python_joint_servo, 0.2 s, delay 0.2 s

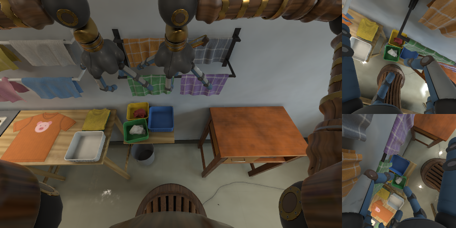R joints 32 109 -77 126 95 -90 -66, 542 -11 495, 30 1 -95, -91 30 -28, 43, tips 0 -31 179, 146 0 157, 0 31 179, -146 0 157. L joints 64 108 -72 135 -82 85 57, 540 219 495, 30 1 -95, 90 -32 28, 43, tips 0 32 179, 146 0 157, 0 -31 179, -146 0 157. Torso joints 406. Base. Head 0 54. Camera 109 1 860, 58 0 -82, 0 -100 0
right.servo_j([0.558, 1.900, -1.341, 2.202, 1.660, -1.578, -1.154])
right.gripper.move(0.043)
right.move_thumb(0.000, -0.031, 0.179)
right.move_index(0.146, 0.000, 0.157)
right.move_middle(0.000, 0.031, 0.179)
right.move_ring(-0.146, 0.000, 0.157)
left.servo_j([1.119, 1.891, -1.258, 2.364, -1.430, 1.478, 0.987])
left.gripper.move(0.043)
left.move_thumb(0.000, 0.032, 0.179)
left.move_index(0.146, 0.000, 0.157)
left.move_middle(0.000, -0.031, 0.179)
left.move_ring(-0.146, 0.000, 0.157)
torso.move(0.406)
base.move(0.000, 0.000, 0.000)
head.move(-0.002, 0.951)

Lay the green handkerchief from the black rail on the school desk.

right.servo_j([0.535, 1.924, -1.365, 2.174, 1.557, -1.569, -1.136])
right.move_thumb(0.000, -0.032, 0.179)
right.move_middle(0.000, 0.032, 0.179)
left.servo_j([1.066, 1.897, -1.274, 2.346, -1.543, 1.452, 1.017])
left.move_ring(-0.146, 0.000, 0.158)
